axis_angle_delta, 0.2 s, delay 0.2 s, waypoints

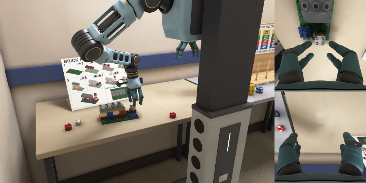R 367 -186 256, 0 0 -100, 0 100 0, 112, tips 19 -66 131, 19 66 131, -19 66 131, -19 -66 131. L 283 194 69, -2 -9 -100, 100 -9 -1, 42, tips 18 29 131, 19 -29 131, -19 -26 131, -19 27 131. Base. Camera -667 616 510, 85 -39 -35, -42 -91 -2

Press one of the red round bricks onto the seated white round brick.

right position: 0.0 -0.1 0.0; rotation: 0.01 -1.00 0.01 0.1
left position: -0.1 5.8 5.5; rotation: 0.00 0.00 1.00 21.7; gripper: 4.2; thumb: 0.0 0.0 0.0; index: 0.0 0.0 0.0; middle: 0.0 -0.2 0.0; ring: 0.0 0.2 0.0
base: 0.0 0.0 0.0
